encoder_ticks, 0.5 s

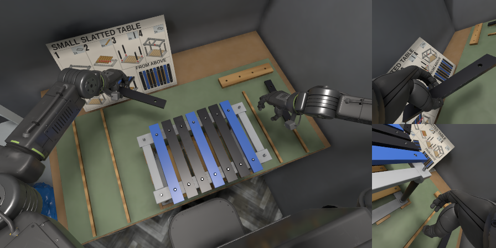R joints 50 85 -70 134 50 -52 46, 405 -280 194, -6 -1 -100, 97 25 -6, 40, tips 12 13 105, 20 65 106, 5 65 105, -9 34 55, -18 33 50. L joints 88 40 -100 76 97 -41 0, 637 156 225, -6 -9 -99, -82 57 0, 25, tips 12 -20 104, 20 -57 106, 5 -58 104, -9 -36 47, -18 -35 43. Torso joints 850. Base. Camera 212 102 847, 35 -15 -92, -35 -94 2
2621,3015,1252,3572,2620,1454,2570,40,12,13,105,20,65,106,5,65,105,-9,34,55,-18,33,50,3049,2503,914,2918,3149,1576,2053,25,12,-20,104,20,-57,106,5,-58,104,-9,-36,47,-18,-35,43,850,0,0,2048

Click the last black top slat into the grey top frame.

2563,2947,1252,3495,2421,1254,3024,40,12,13,104,20,65,106,5,66,106,-8,34,54,-18,33,49,3084,2600,1021,3062,3309,1395,1794,10,16,-40,99,18,-40,101,5,-55,103,-9,-35,47,-18,-35,43,851,0,0,2048
